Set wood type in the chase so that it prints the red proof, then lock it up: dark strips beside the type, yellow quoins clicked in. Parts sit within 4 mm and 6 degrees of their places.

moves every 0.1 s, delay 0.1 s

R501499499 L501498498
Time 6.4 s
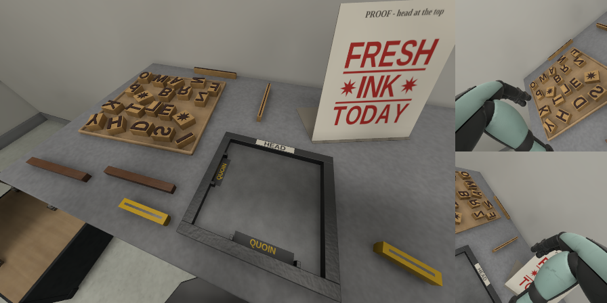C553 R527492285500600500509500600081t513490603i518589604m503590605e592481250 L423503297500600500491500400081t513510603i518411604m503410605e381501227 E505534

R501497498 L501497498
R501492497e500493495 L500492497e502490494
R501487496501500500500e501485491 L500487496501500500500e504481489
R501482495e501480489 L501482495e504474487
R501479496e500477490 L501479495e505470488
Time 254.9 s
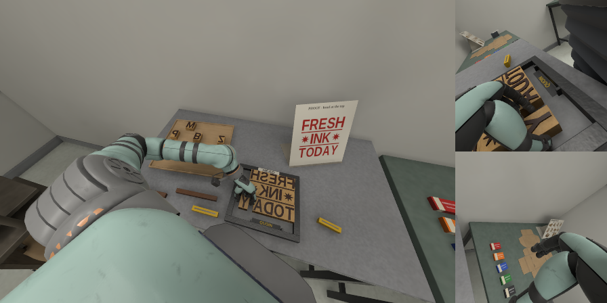C551 R620501266500600500597500525081t513490603i518589604m503590605e604487192 L515640302494594466404503527024t512486604i513435605m506463560e424588327 E535550

L498496500497500488500
L498497500497500488500
L498497500497500488500
L501497499497500491500
L507498497
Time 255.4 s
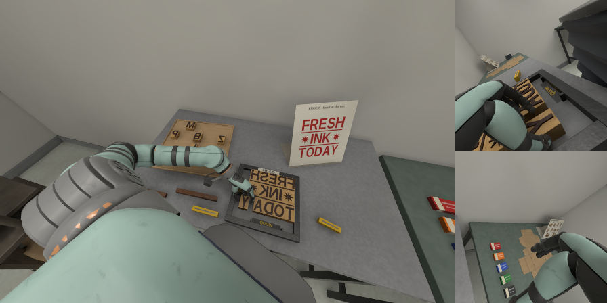C551 R620501266500600500597500525081t513490603i518589604m503590605e604487192 L515638303514591461407526526024t512486604i513435605m505463562e418591320 E535550

L510499496500500499500
L510499496
L507498496
L503498498
L499498499
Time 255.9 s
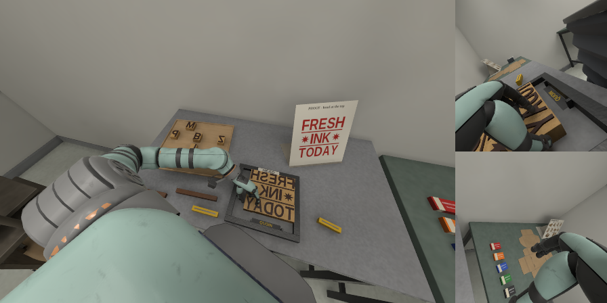C551 R620501266500600500597500525081t513490603i518589604m503590605e604487192 L519638301516590460407528526025t512486604i513435605m505463562e420594320 E535550

L496496500
L496491500
L498486500
L499487500
L499493499
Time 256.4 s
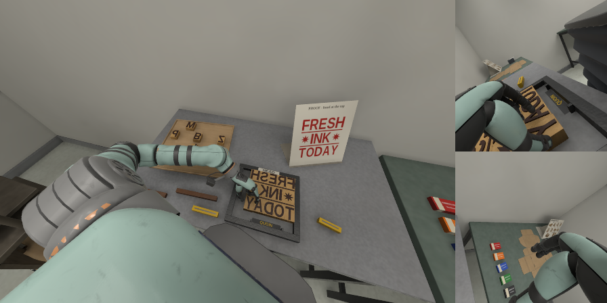C551 R620501266500600500597500525081t513490603i518589604m503590605e604487192 L518634302516590460407528526025t513487604i513435605m505463562e419591321 E535550

hold
hold
L500496499
L500494499
L500492499501500503500
L500491499502500506500
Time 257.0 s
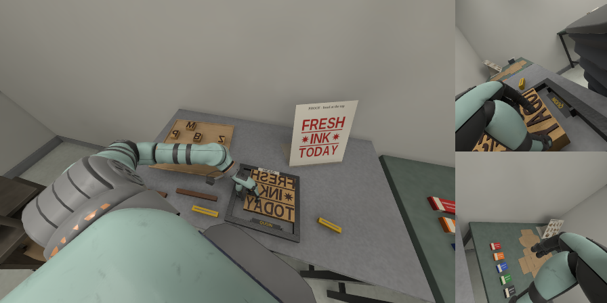C551 R620501266500600500597500525081t513490603i518589604m503590605e604487192 L518632302516590460407528526025t513487604i513435605m505463562e419590322 E535550

L501493499503500509500
L501495499503500512500
L501497499503500512500
L501497499503500511500
L501497499503500508500
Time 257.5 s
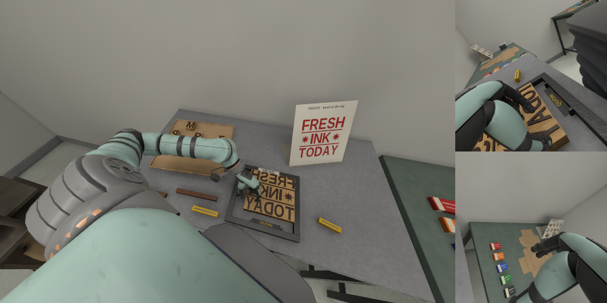C551 R620501266500600500597500525081t513490603i518589604m503590605e604487192 L518630302501593464404512527025t513487604i513435605m505463562e425585329 E535550

L500498499502500505500
L500498499
hold
hold
hold
Lt500501500i500498500m500500501
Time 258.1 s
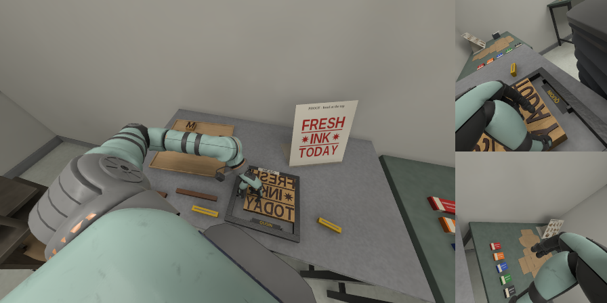C551 R620501266500600500597500525081t513490603i518589604m503590605e604487192 L518629302491594467404500527025t513487604i513435605m505463562e428583332 E535550

Lt500506501i500492501m499499510
L499499499t500514501i502484501m498488530
Lt500520500i504480499m498469539
Lt500518498i504484497m499452530
Lm500459513
Lm500476502
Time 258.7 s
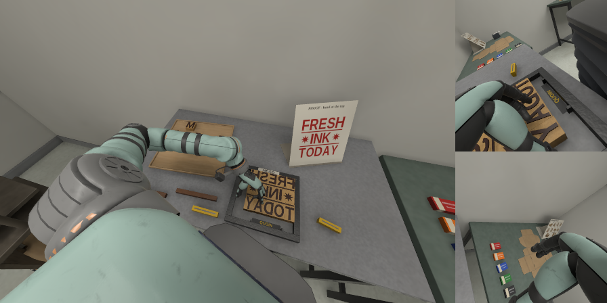C551 R620501266500600500597500525081t513490603i518589604m503590605e604487192 L518629302491594467404500527069t512506604i516414605m503435603e428583332 E535550

Lm500490499
hold
L497499499500501500500t500495501i500504500m500506500
L493498500500503500500t500489501i500510500m500512500
L485498501501507500500t500486501m500512500
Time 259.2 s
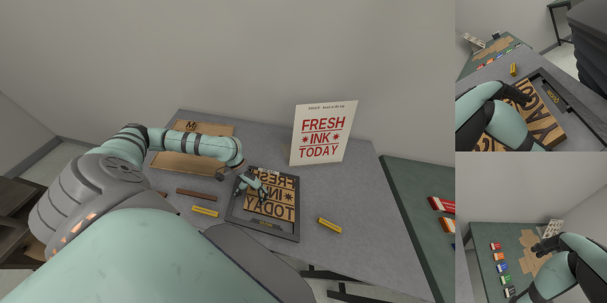C551 R620501266500600500597500525081t513490603i518589604m503590605e604487192 L518630302491594467404500527081t512510603i517416606m503412605e428583332 E535550

L476497501503512499500t500487500i501506499m500512500
L469497502503515498500t500488500i501507499m500512500
L466497503503516498500t500488500i500511500m500512500
L464497503504517499500t500488500i500511500m500512500
L464497503504518499500t500490500i500511500m500505500
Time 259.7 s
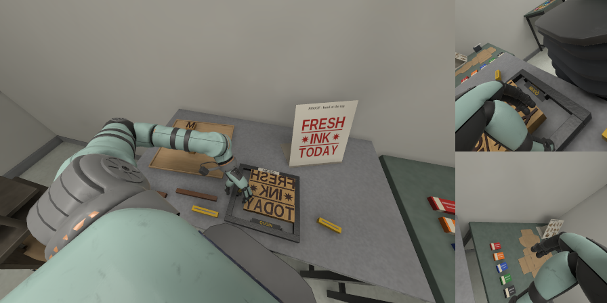C551 R620501266500600500597500525081t513490603i518589604m503590605e604487192 L504629303487596474412501548046t512490605i518430605m503432605e419576331 E535550

L464497502503518498500t500497500i500506500m500505500
L464497503503518498500t500497500i500504500m500503500
L463497503503518498500t501498499i500503499
L463497503502517498500t500499500i500501500
L463498503502517497500t500496499i500503499m500502499
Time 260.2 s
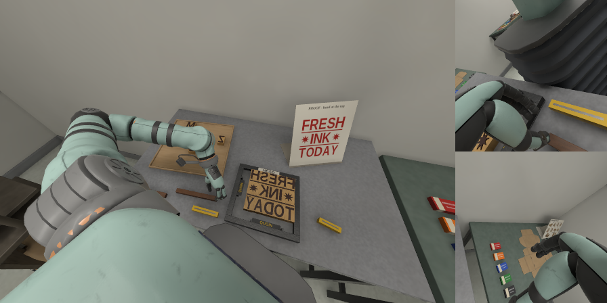C551 R620501266500600500597500525081t513490603i518589604m503590605e604487192 L484628306485598486433500575027t513481604i518441605m503441605e408565327 E535550

L464499503502518497500t501491498i500506499m500503499
L464501503502518497500t500500501i500499500m500499500
L464503503502517497500t500503501m500499501
L463504503502517497500
L463504503502518497500
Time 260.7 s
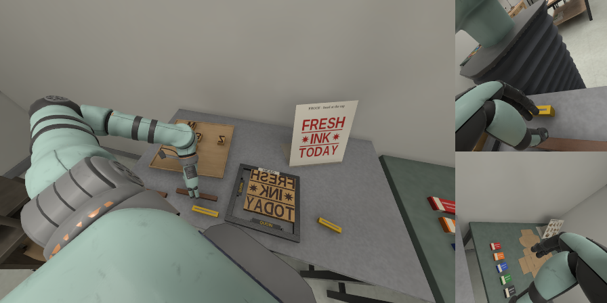C551 R620501266500600500597500525081t513490603i518589604m503590605e604487192 L465629308488599494461501592023t513478604i518443605m503442605e400552322 E535550

L463504503501518497500
L463503503501518497500
L464503503501518496500
L464504503500518496500
L465504503500517497500
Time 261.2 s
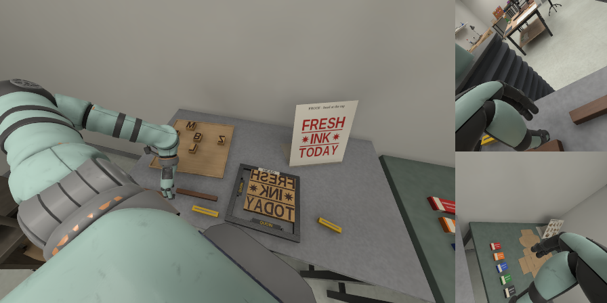C551 R620501266500600500597500525081t513490603i518589604m503590605e605487192 L444631311495600499494500600026t513480605i518441605m503441606e397541317 E535550

L466503503500516497500
L473502502500513498500
L482501501500509499500
L490500500500505499500
hold
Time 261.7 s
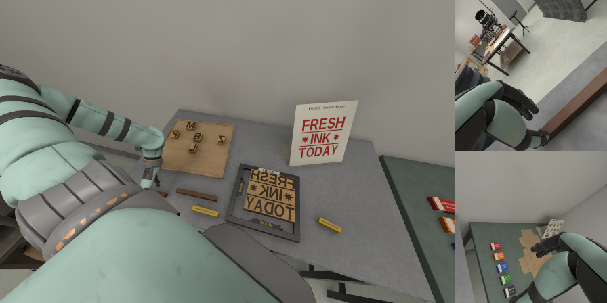C551 R620501266500600500597500525081t513490603i518589604m503590605e605487192 L429634313500600499520501598026t513480605i518441605m503441606e397533315 E535550

hold
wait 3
L501498499
hold
hold
hold
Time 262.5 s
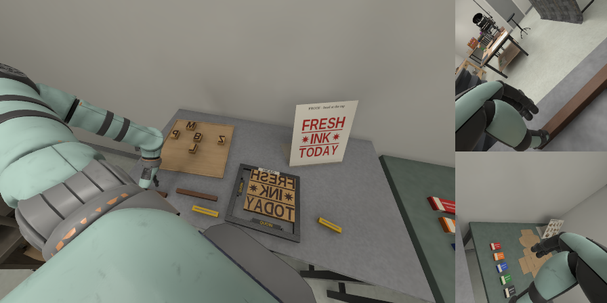C551 R620501266500600500597500525081t513490603i518589604m503590605e605487192 L428634313500600499522501598026t513480605i518441605m503441606e397533315 E535550

L500505498501500500500
L499512498
L499514499501499500500
L500513499
L500509499
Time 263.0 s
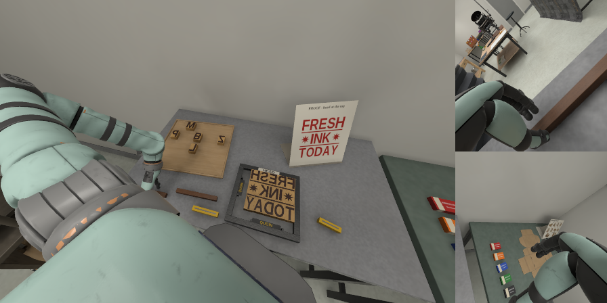C551 R620501266500600500597500525081t513490603i518589604m503590605e605487192 L428639313500600500521500598026t513480605i518441605m503441606e396538315 E535550

L500505499
hold
hold
hold
L500499499t500494500i500504500m500506500
hold
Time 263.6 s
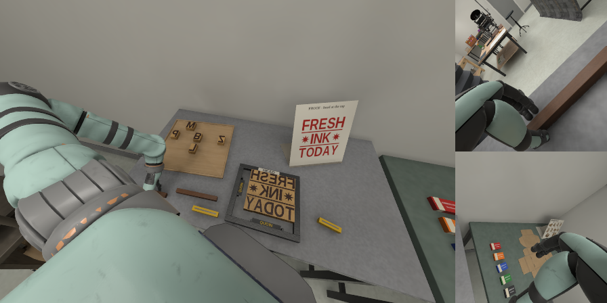C551 R620501266500600500597500525081t513490603i518589604m503590605e604487192 L428642313500600501521499598026t513480605i518441605m503442606e395541315 E535550

Li500504500m500506500
Lt500495500i500504500m500506500
Lt500501500i500504500m500501499
Lt500501500i500504500
Li500505500m500500499
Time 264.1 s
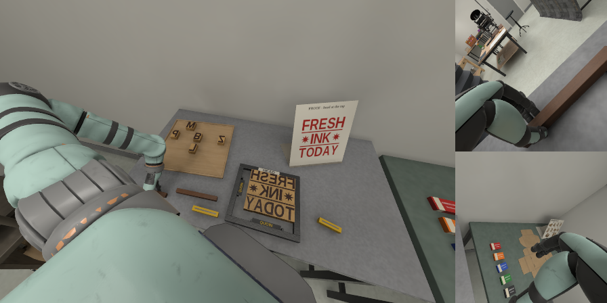C551 R620501266500600500597500525081t513490603i518589604m503590605e605487192 L428642313500600501521499598016t513476605i518448605m503448606e395542315 E535550

Lt500495499i500501500m500502500
Lt501489497i500503498m500503499
Lt501485495i500506497m500505498
L500496499t501485495i499508497
L500492499
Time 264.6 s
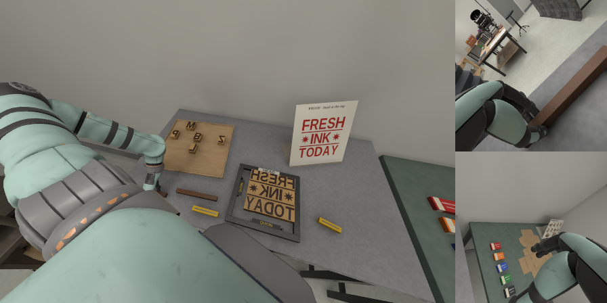C551 R620501266500600500597500525081t513490603i518589604m503590605e605487192 L428642313500600501521499598013t513473604i518448605m503448605e395542315 E535550

L500486499t501487496m500505498
L501479499
L504474498500501500500
L509473498500502500500
L519477498500503500500
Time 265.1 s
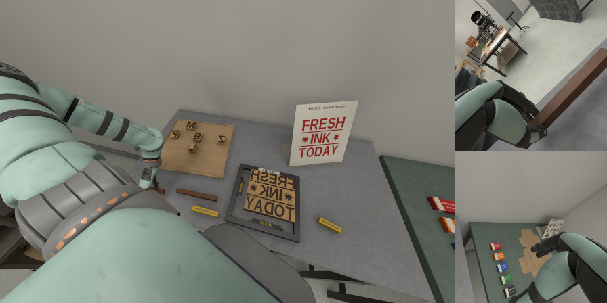C551 R620501266500600500597500525081t513490603i518589604m503590605e605487192 L429632312500600501522499597012t513473604i517448605m503449605e398532315 E535550

L533484497499505500500
L545490496499507500500
L551494497500509500500
L554495497500509500500
L555495496500509500500
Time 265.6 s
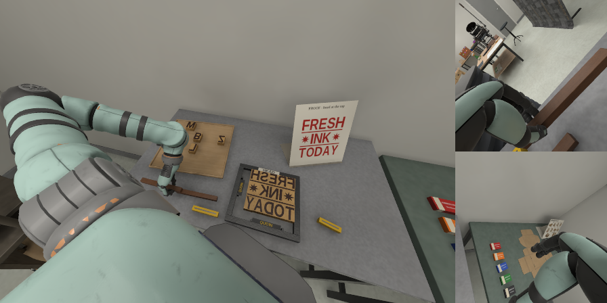C551 R620501266500600500597500525081t513490603i518589604m503590605e605487192 L451626311500600500534500594012t513473604i517448605m503449605e398545319 E535550

L555495495500509499500
L554495495500509499500t500487496m501505498
L549496495500511500500
L541497496500513500500
L531498497500515499500
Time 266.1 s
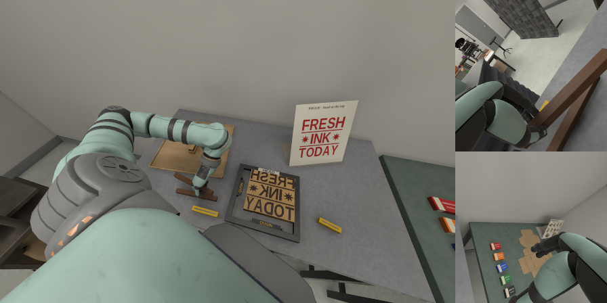C552 R620501266500600500597500525081t513490603i518589604m503590605e604487192 L477624309500600500550500586012t513473604i517448605m504449605e421569334 E535550

L521500498500517499500
L516501498500518499500
L514501498500519499500
L514500498500519499500
L515501498500519499500
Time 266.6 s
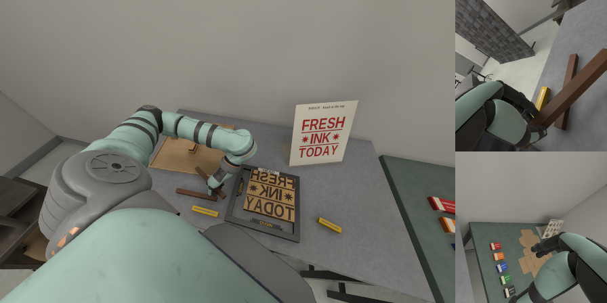C551 R620501266500600500597500525081t513490603i518589604m503590605e604487192 L490625308501600499576500565012t513473604i517448605m504449605e441573341 E535550

L515501498499519499500e529495506
L515501498499519500500e532491506
L515501498500519500500e530491505
L514500498500519499500e530490503
L514500499500519499500e528491501
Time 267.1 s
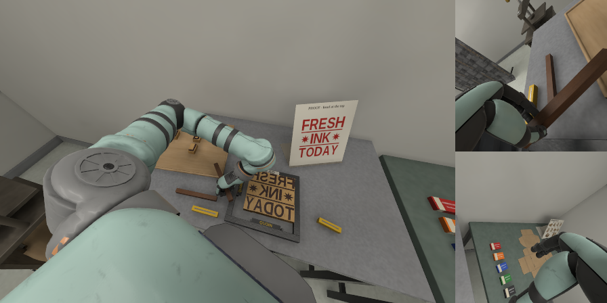C552 R620501266500600500597500525081t513490603i518589604m503590605e604487192 L499626307501600498595500530012t513473604i517448605m504449605e457570343 E535550

L514501499500519500500e528491500
L514501498500519500500e528491499
L515501498500519500500e527494497
L514501498499518499500e523494497
L513500499499517499500e520494496
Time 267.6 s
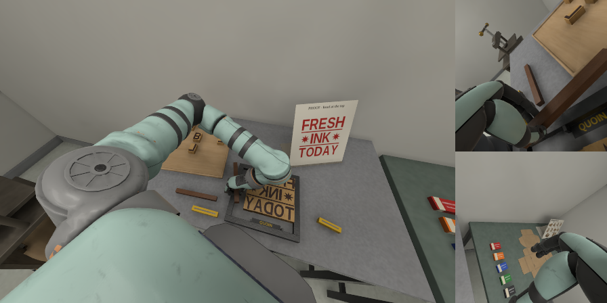C551 R620501266500600500597500525081t513490603i518589604m503590605e604487192 L508628307500600497600500493012t513473604i517448605m504449605e473566343 E535550

L510500499500514500500e517496496
L506500499500509500500e511497497
L503500499500505499500e506498499
hold
hold
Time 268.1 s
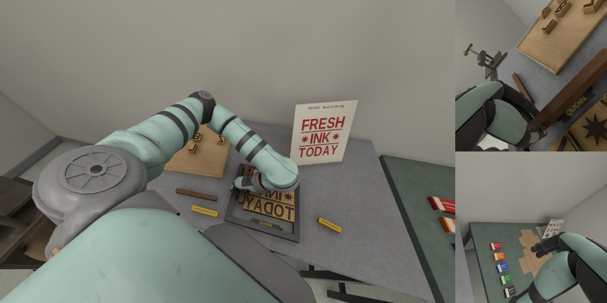C551 R620501266500600500597500525081t513490603i518589604m503590605e604487192 L512628307500600497597500474012t513473604i517448605m504449605e481563342 E535550

hold
hold
Lt500488496
hold
L497499500
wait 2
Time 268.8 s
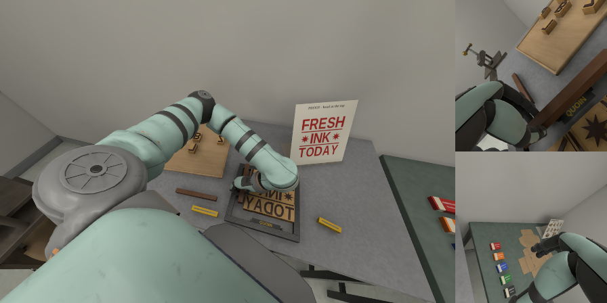C552 R620501266500600500597500525081t513490603i518589604m503590605e604487192 L511628307500600497597499475012t513473604i517449605m504449605e480563342 E535550

hold
L499503500499501501500
L499508500499502501500
L499510500
L499509500500501500500
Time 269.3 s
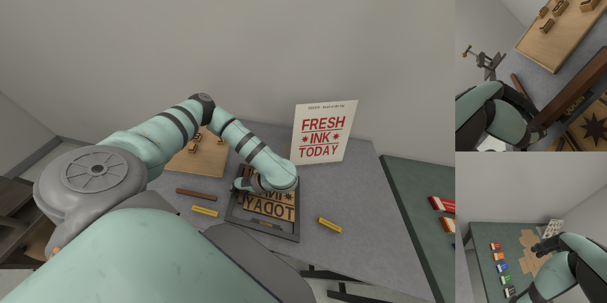C552 R620501266500600500597500525081t513490603i518589604m503590605e604487192 L511630307499600496596500473012t512473604i517449605m504449605e480565342 E535550

L499506500500503500500
L499504499500506500500
L499505499500506500500
L499508499500504500500
L498507500500503500500
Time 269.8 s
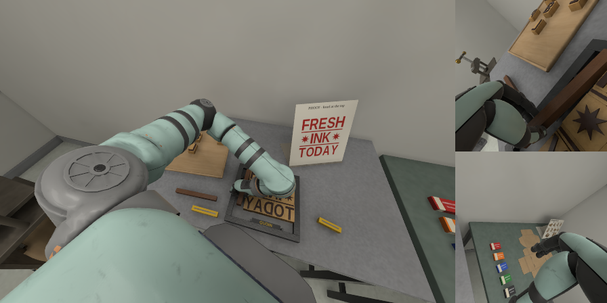C552 R620501266500600500597500525081t513490603i518589604m503590605e604487192 L511635307498600495594501466012t512473604i517449605m504449605e480569340 E535550

L497504501
L497503500500501499500
hold
L498500500
hold
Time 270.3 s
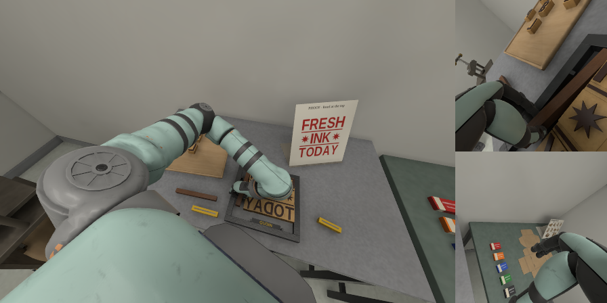C552 R620501266500600500597500525081t513490603i518589604m503590605e604487192 L511638307498600495593500463012t512473604i517449605m504449605e479571340 E535550

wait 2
Lt500494499i500504499m500503499
Lt499500500i500501500m500501500
Lt500501500i500499500m500499500
Lt500501500i500498500m500498500
Lt500502500i500498500m500497500
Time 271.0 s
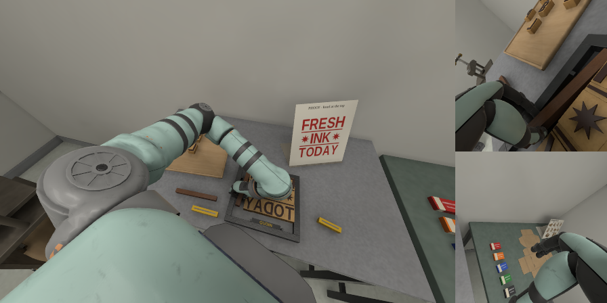C552 R620501266500600500597500525081t513490603i518589604m503590605e604487192 L511638307498600495593500463014t512475605i517448605m504448605e479571340 E535550

Lt500503500i500497500m500497500
Lt500506500i500496500m500495500
Lt500507500i500496500
Lt501507500
L500499499t501508501
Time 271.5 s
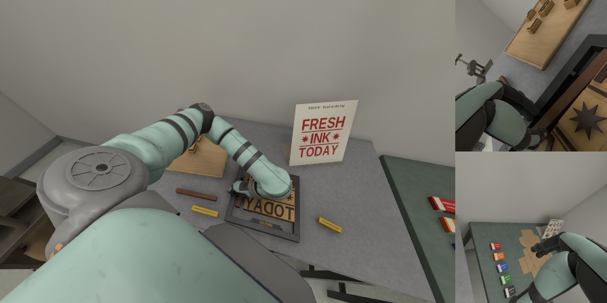C552 R620501266500600500597500525081t513490603i518589604m503590605e604487192 L511638307498600495593500463021t512476604i517443605m504442605e479571340 E535550

L498499499
L495499501t500508501
L494495501t500508501
L496489500
L497489500t500499500
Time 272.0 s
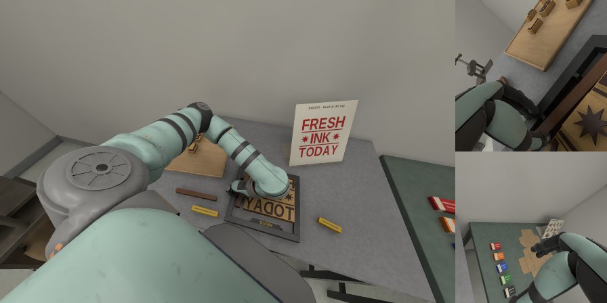C552 R620501266500600500597500525081t513490603i518589604m503590605e604487192 L509637308498600495593500463029t513483604i517442605m504441605e478571341 E535550

L498494500t500496500
Lt500495500
hold
hold
L502498502500499498500t500505500i500494500m500494500e494505500
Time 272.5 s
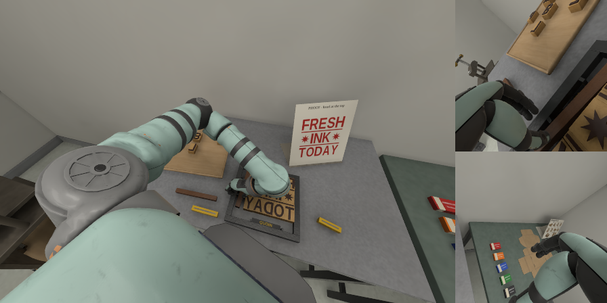C552 R620501266500600500597500525081t513490603i518589604m503590605e604487192 L509634308498600495593500463027t513481605i517442605m504441605e478568341 E535550

L506498506499498495500t500511500i500488500m500488500e489507500
L510498509498497491500t500513500i500487500m500487500
L512497512499496488500
L513498513499496488500
L513498513499496488500
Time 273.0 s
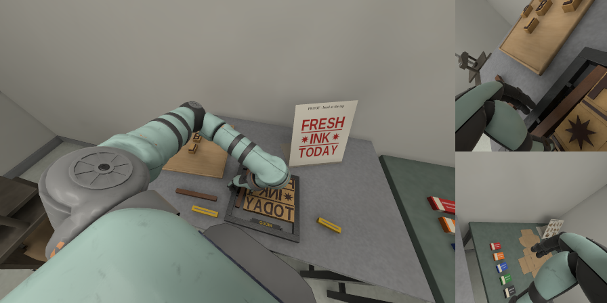C551 R620501266500600500597500525081t513490603i518589604m503590605e604487192 L513634312510599493594488468051t513492605i517429605m504428605e471572342 E535550

L510498510499496490500
L507499507499497493500
L504503504500499496500
L500507500
L499507499
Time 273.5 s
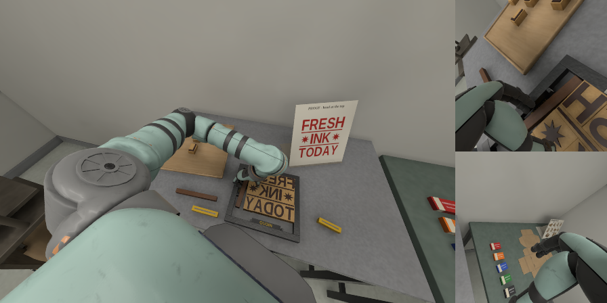C551 R620501266500600500597500525081t513490603i518589604m503590605e604487192 L519635317526596493593473473054t513494605i517428605m504427605e465577341 E535550

L500505499
L502504498
L504503498
L503501498
hold
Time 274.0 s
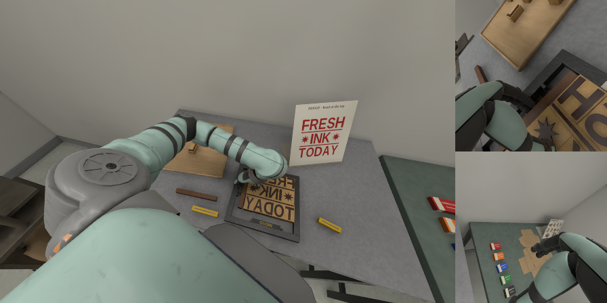C551 R620501266500600500597500525081t513490603i518589604m503590605e604487192 L521638317526596493593473473054t513494605i517427605m503427605e466580339 E535550

L498498500
L496495501i501500500
L496489500
L497485499
L499489500
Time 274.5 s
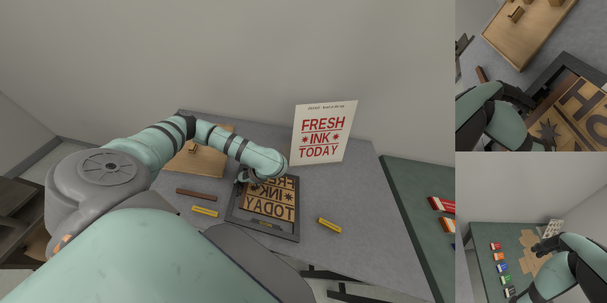C551 R620501266500600500597500525081t513490603i518589604m503590605e604487192 L520636317526596493592473473055t513494605i518427605m504427605e465578340 E535550

hold
hold
hold
L498496499500499500500t500495500i499506500m500506500
L497493499500498500500t500489500i499511500m500511500
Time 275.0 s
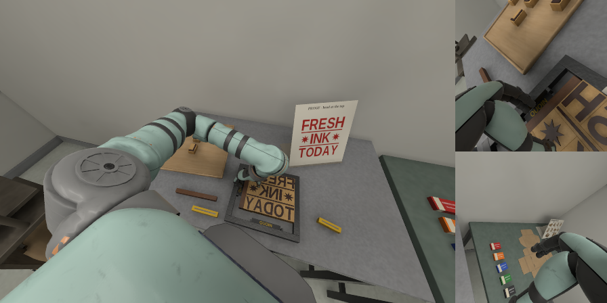C551 R620501266500600500597500525081t513490603i518589604m503590605e604487192 L520634317526596493593473473054t513494605i518427605m504427605e465576341 E535550

L494492498500495501500t500489500i500512500m500512500e498496502
L491492497500491502500t500497500i500501500m500501500
L487494497500486502500t500496499i500503499m500502499
L485497496501483503500t500499500i500503500m500503500
L484498496500483503500t500496500i500505500m500505500
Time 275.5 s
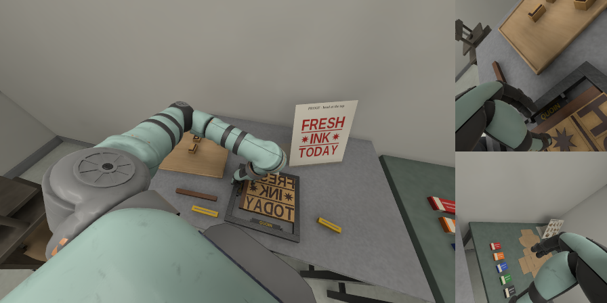C551 R620501266500600500597500525081t513490603i518589604m503590605e604487192 L515630316524597498596476490034t513484604i518438605m504437605e464572343 E535550

L484498496500482503500t500498500i500501500m500501500
L484499495499482503500t500491498i500504499m500502499
L484499496499483503500t500499500i500501500m500501500
L484499496499483503500t500496499i500504500m500502500
L484498496499482503500t500502501i500499501m500500501
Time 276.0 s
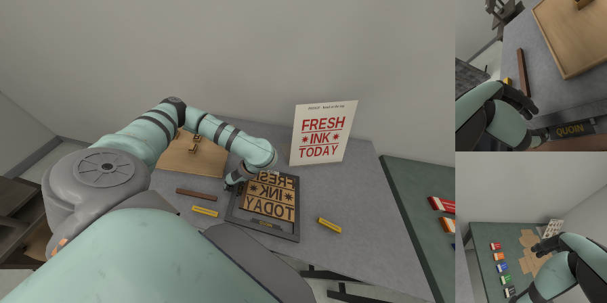C551 R620501266500600500597500525081t513490603i518589604m503590605e604487192 L508630314519598504596480520024t513478604i518442605m504441605e459569344 E535550

L484498496499482503500
L484499496499482503500i500498500
L484500497498482503500e482502498
L484500497498483503500
L485501496498483503500
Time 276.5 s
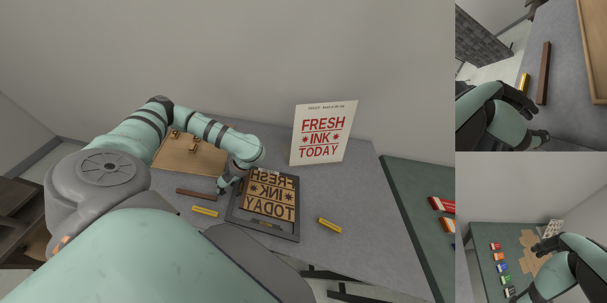C551 R620501266500600500597500525081t513490603i518589604m503590605e604487192 L498630312511599507583487555026t513480605i518441605m504441606e450568344 E535550

L485502496498482502500
L484502496498482502500
L484501497498483502500
L484501497498483502500
L484502496497482502500
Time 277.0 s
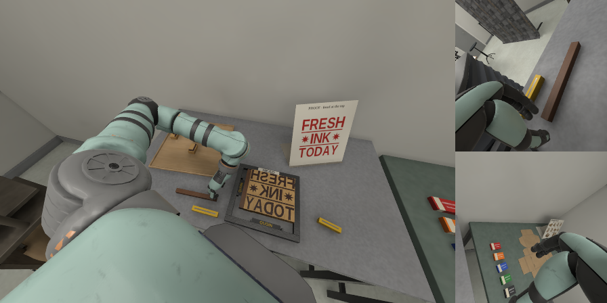C552 R620501266500600500597500525081t513490603i518589604m503590605e604487192 L489632311504600506560493579026t513480605i518441605m504441606e438567342 E535550

L484502496497482501500
L484501497497483501500
L485501497498484501500
L487502497498485501500
L490501497498489501500
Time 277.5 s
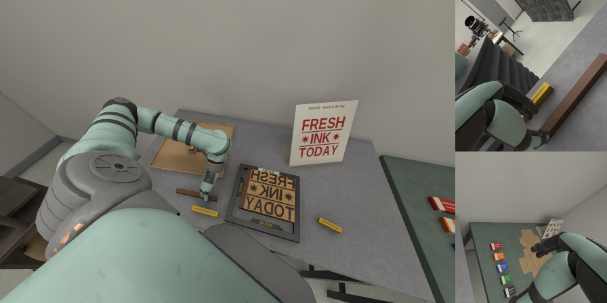C552 R620501266500600500597500525081t513490603i518589604m503590605e604487192 L481633309501600502531498595026t513480605i518441605m504441606e425565338 E535550

L494499498499494500500
L497499499499497500500
hold
L500499499
hold
hold
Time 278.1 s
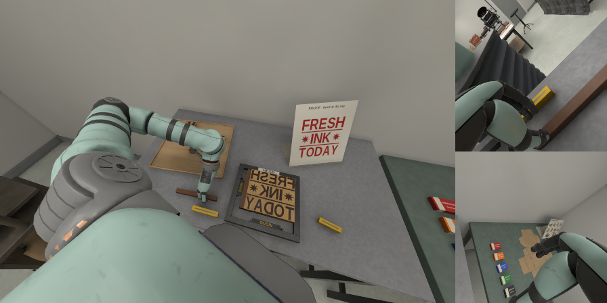C552 R620501266500600500597500525081t513490603i518589604m503590605e604487192 L479634309500600500523500597026t513480605i518441605m504441606e420564336 E535550

hold
hold
L501499499
hold
L500498499
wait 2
